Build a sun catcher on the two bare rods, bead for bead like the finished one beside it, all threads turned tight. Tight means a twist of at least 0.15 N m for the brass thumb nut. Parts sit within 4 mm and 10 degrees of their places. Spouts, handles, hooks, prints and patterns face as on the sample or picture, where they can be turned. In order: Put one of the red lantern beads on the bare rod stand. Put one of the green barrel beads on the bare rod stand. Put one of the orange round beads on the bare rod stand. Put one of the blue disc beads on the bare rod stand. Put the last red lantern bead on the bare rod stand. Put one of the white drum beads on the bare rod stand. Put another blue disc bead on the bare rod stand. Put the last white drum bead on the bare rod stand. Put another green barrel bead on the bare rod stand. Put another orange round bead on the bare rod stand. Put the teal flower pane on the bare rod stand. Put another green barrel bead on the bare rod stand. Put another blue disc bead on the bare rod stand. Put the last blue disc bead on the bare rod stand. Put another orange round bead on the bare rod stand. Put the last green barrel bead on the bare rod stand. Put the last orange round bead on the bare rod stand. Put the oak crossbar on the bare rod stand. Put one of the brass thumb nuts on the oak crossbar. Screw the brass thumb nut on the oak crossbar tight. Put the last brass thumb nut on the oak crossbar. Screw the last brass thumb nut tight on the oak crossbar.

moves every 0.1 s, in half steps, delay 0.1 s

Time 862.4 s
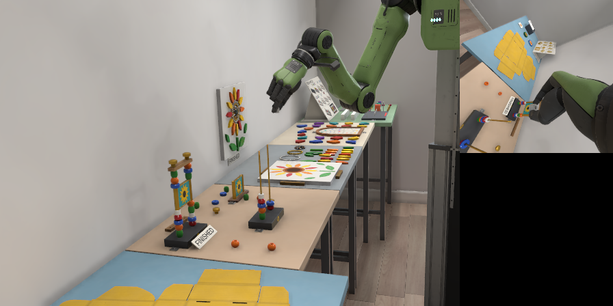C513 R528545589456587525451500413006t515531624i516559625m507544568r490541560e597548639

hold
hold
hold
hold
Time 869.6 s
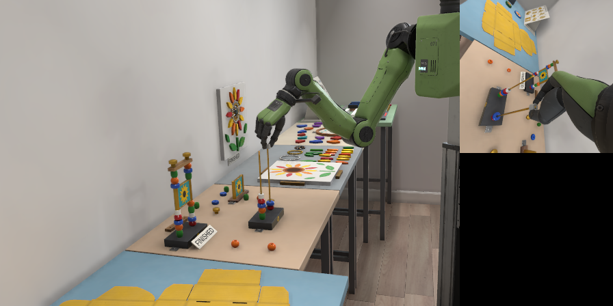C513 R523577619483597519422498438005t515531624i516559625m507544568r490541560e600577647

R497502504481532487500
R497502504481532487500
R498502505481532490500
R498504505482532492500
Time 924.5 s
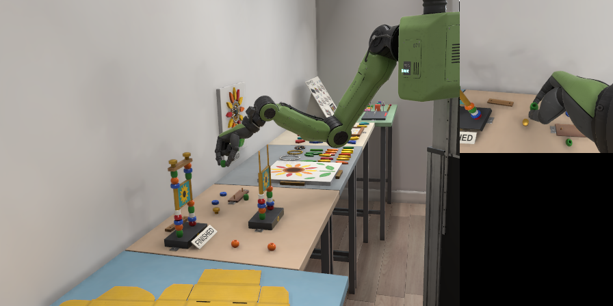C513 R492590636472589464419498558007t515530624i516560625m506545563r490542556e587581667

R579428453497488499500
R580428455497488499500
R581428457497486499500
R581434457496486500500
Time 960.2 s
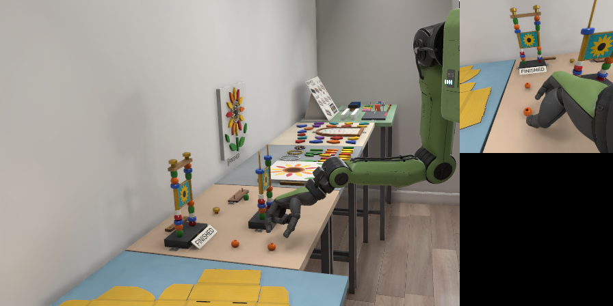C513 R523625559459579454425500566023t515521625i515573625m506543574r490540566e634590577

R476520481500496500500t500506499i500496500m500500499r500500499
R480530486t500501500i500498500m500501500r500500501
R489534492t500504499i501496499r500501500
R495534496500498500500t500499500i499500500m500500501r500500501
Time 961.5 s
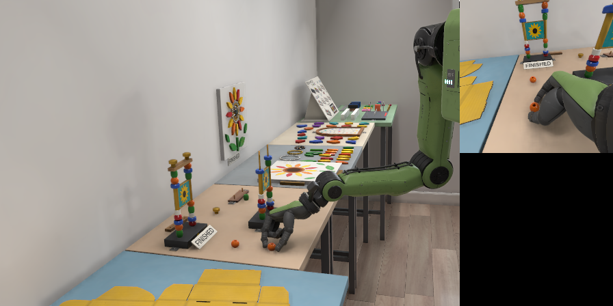C513 R519633556460579453424500564011t515528624i515566625m506543574r490540566e630591572

Rt499504500i500495500
Rt500501500i500499500
Rt500505499i500495499m500500499r500500499
Rt500508497i501492497m500500497r500500497
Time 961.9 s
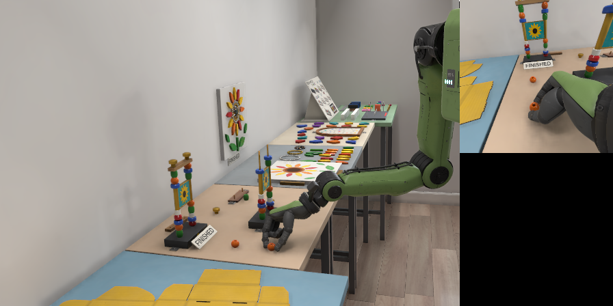C513 R519633556460579453424500564010t516529625i515564626m506543574r490540566e630591572

Rt500505498i501495498
Rt500505499i501496499m500500497r500500497
Rm500500497r500500497
Rm500500497
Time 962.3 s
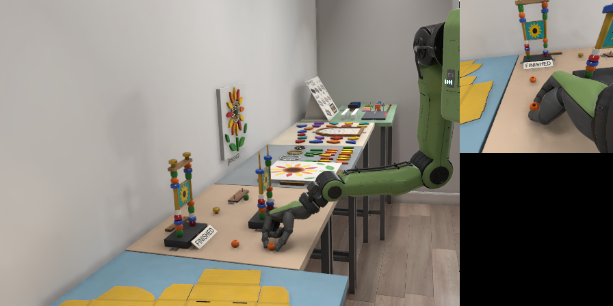C513 R519633556460579453424500564009t516530624i516564625m507544570r490540562e630591572

Ri500495499r500501498
R500498500
R500482500
R498462501500502500500
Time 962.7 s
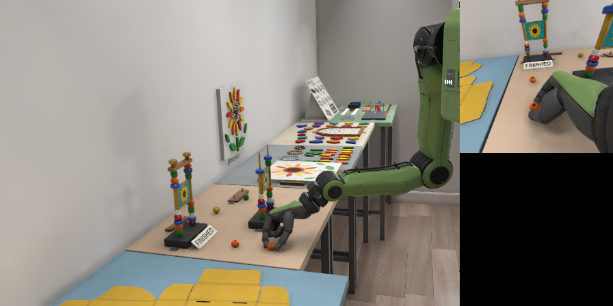C513 R518630556460579453424500565009t515530624i515564625m507543569r490541560e630591573

R498432508500506500500
R496410518499508498500
R495398532499514498500
R495396544498520497500
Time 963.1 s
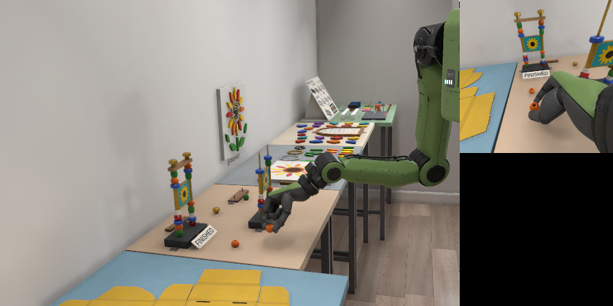C513 R518612561457579456429501570009t515530624i515564625m507543569r490541560e628590578

R495398556498524497500
R495398560499526498500t501507498i501494498m500501499
R496400562502528499500t501508498i501493498m500501498r500501499
R496400562503530501500t501509498i501492498m500500497r500501498
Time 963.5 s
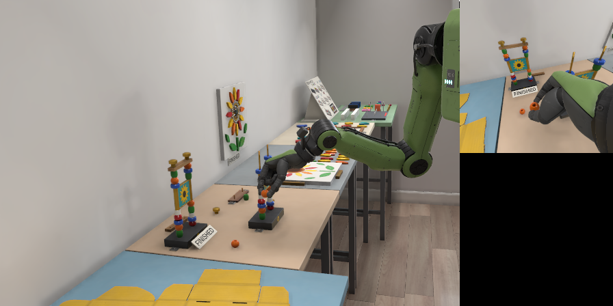C513 R517594572452579463441502581009t515530624i515564625m507544568r490541560e620585590

R497402564503532501500t501509498i501491498m500500497r500501497
R498404565503534501500m500500497
R498412570501538502500r500501498
R498424574501538502500m500501498
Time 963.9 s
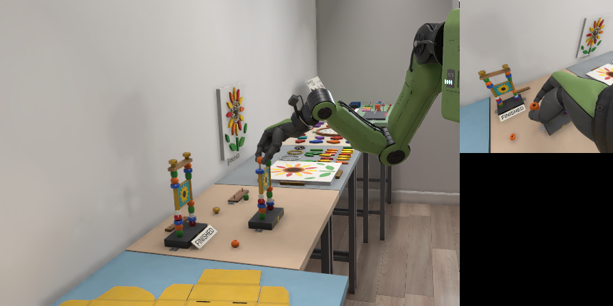C513 R516575586444579477463501593009t515530624i515563625m507544564r490543557e608578601

R502450572501536502500
R503478563500530500500
R505508541500516500500t501508498i501493498
R502524520t501505499i501495499m500499501r500499501
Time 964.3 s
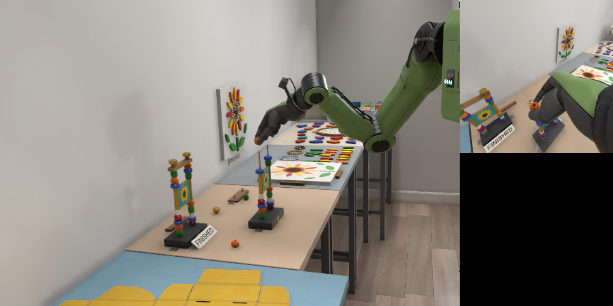C513 R516570599440579489482500598009t515530624i515563625m507545563r490543556e605572608

R501522506i501496499m500499503r500499502
Rm500499504r500499503
hold
hold
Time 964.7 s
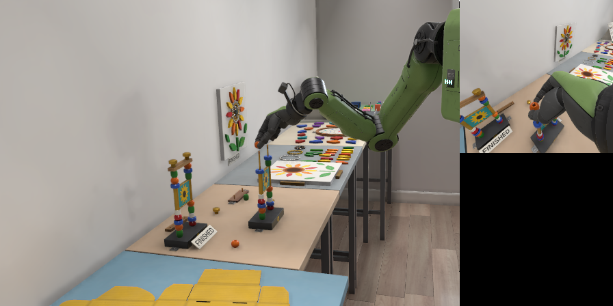C513 R516572599440579489482500598009t516530624i516564626m507544567r490542559e607572609

hold
hold
R502498499
hold
hold
R501500497
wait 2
R500504500498500501500
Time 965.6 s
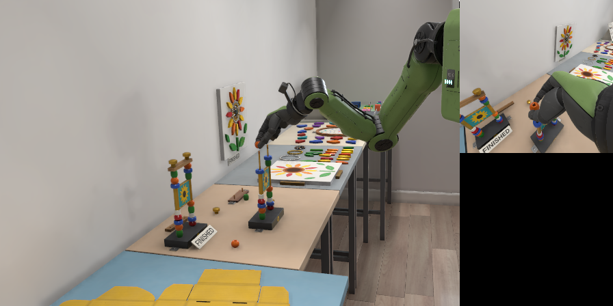C513 R516572599439579489482500598009t516530624i516564626m507544567r490542559e607572609

R500510500498502501500
R500518500498500501500
R500526500498498501500
R500546500500492500500
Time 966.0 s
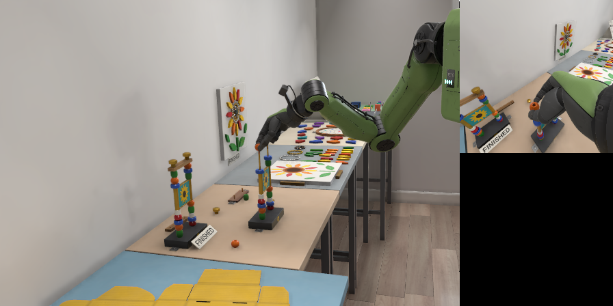C513 R516575599439578487482502598009t516530624i516564626m507544567r490542559e609572609

R501562502500488500500
R501562502500488500500
R500548500500490500500
R499526498
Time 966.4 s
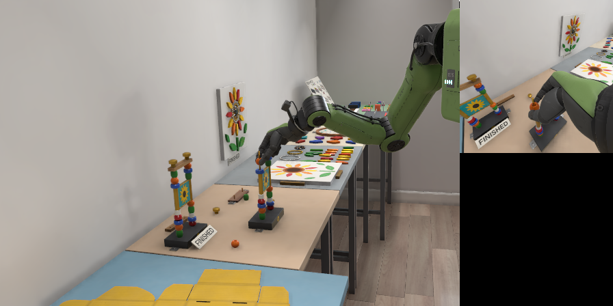C513 R516586599440578483474502597009t516530624i516564626m507544567r490542559e617573610

hold
hold
hold
Rt501502499i500497499m500500501
R502494499t501500500i500499500m500500501
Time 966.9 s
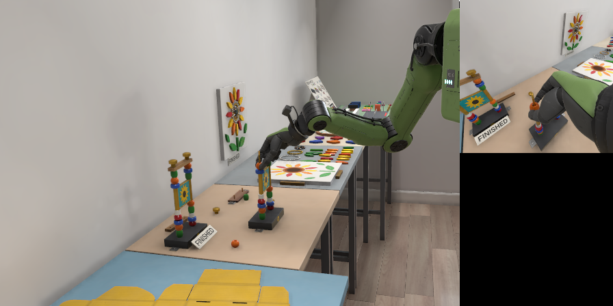C513 R516588599441578482473502596009t516530624i516564626m507544567r490542559e617573610

R514482501503504496500t500499500i500502500m500500499
R533470506505510493500t500497500i500503500m500500499
R565478514507516487500t499496500i500504500
R588496526507522484500t499490500i500509500m500499503r500499503
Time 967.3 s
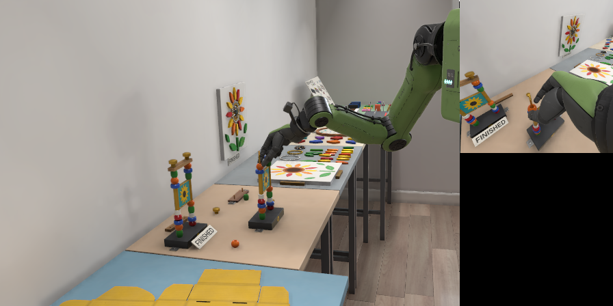C513 R521584600442581487478500597012t516528624i515567626m507544566r490542559e618571613

R580520552510526485500i500507500m499500505r500499505
R555536577511526487500m499500506r500499505
R525546594515522489500t500498500
R504546601514518492500m500500503r500499502
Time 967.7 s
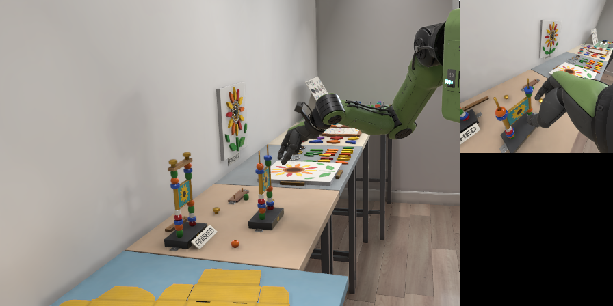C513 R535590615450587504496493600025t515519624i515574626m506543572r490541565e625562622

R486544602511516496500
R474544600506516499500r500500501
R458542597500516504500
R447542594497518506500
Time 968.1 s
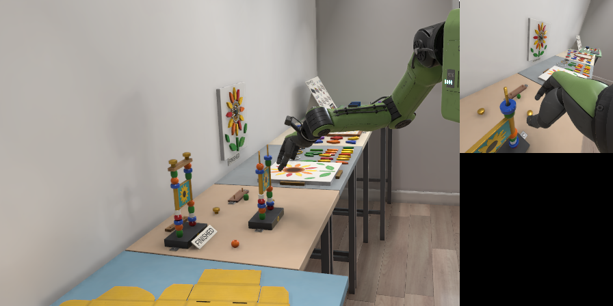C513 R532598634452587513506488599025t515519624i515574626m506543574r490540566e623559624

R443542590493516508500
R443546587492512509500
R448554582492506509500
R452560573491500505500
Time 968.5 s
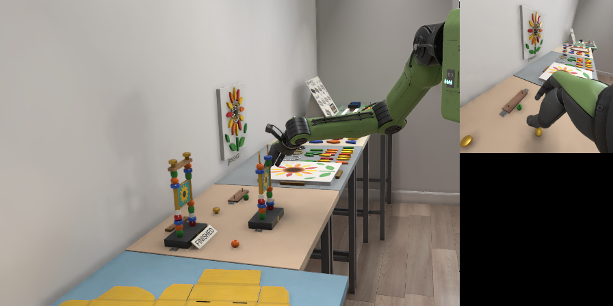C513 R520608652449585514516494599025t515519624i515574626m506543574r490540566e613564619

R459560558493498499500
R467554539494496497500
R480546518495494496500
R491538505496494497500
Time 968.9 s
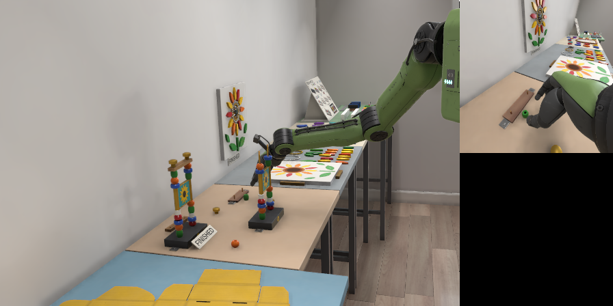C513 R512620662449586508515499599025t515519624i515574626m506543574r490540566e603566613

R498520501499496498500
hold
hold
hold
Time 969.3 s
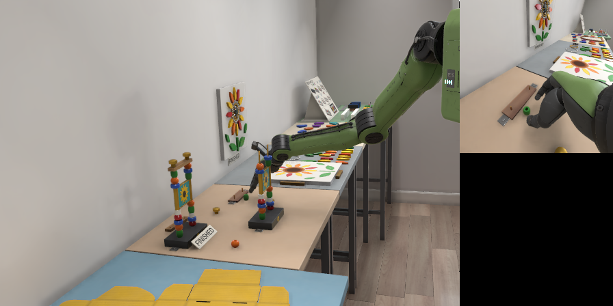C513 R512624663450587506512500599025t515519624i515574626m506543574r490540566e602567612

hold
R489504504500496500500t500502500i500498500
R479508507500492500500t500506499i500494499m500500499r500500499
R476514507500490500500t500504500i499496500m500500501r499500500
R482518505500490500500i500497500m500500501r500500499
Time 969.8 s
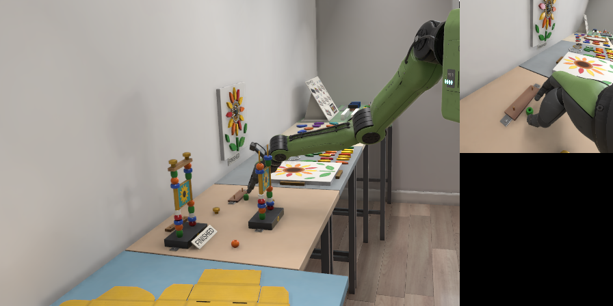C513 R508625664450587504508500600019t515523624i515570625m506543574r490540566e598566611

R489522504500492500500t500506499i500494499m500500498r500500498
R492524502500492500500t500501500i500498500m500501500r501500500
R496526500500492500500t500505499i500495499m500500499r500500499
R498524501500492500500t500498501i500502501m500500502r500500501
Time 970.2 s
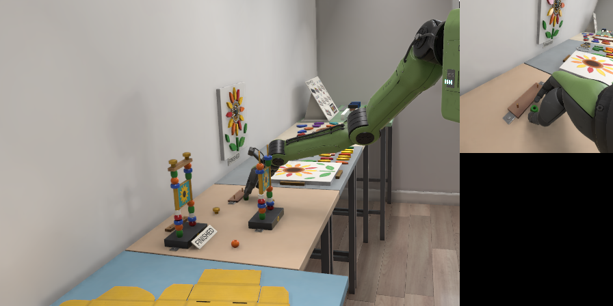C513 R506631664450587501501500600014t515526624i515567625m506544573r490540565e594566609

R500514500m500500501r500500501
hold
Rt500499500
hold
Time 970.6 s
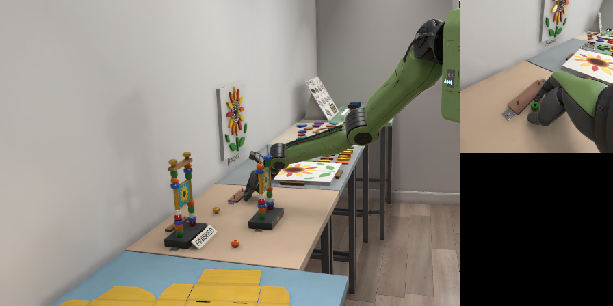C513 R506632664450587500499500600017t515524625i516569626m506543574r490540566e593566608

Rt500506500i500494500
hold
Ri500493500
Rt500505500i500493500
R500500500t500505500i500493500
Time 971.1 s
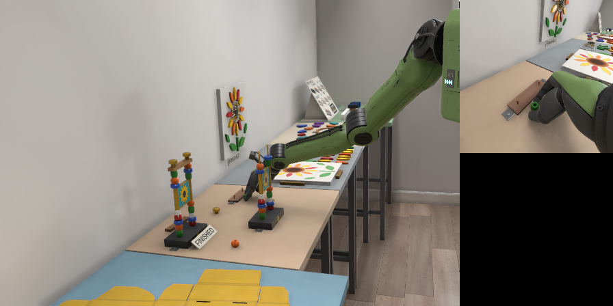C513 R506632664450587500500500600008t515530625i515562626m506544574r490540566e593566608

Rt500503499i500496499
Rt500507498i501492497m500500498r500500499
Rt501510497i502490496m500500497r500500497
R500500500m500500497
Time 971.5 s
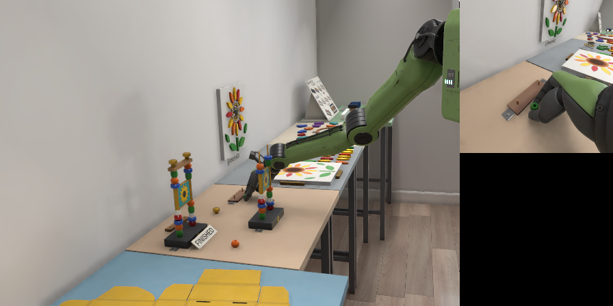C513 R506632664450587500500500600006t515530625i516560626m506544573r490540565e593566608

Rt501511497i502490497m500500497r500500497
Rm500500497r500500497
Rm500500497
Rm500500497r500500497
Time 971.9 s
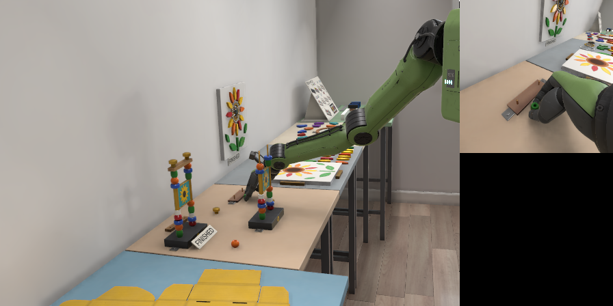C513 R506633664450587500500500600006t515531625i516560626m506544569r490540561e593566608

R500496500
R500486500500502500500m500500497r500501497
R500470500500506500500
R502448499504510503500m500500497r500501498
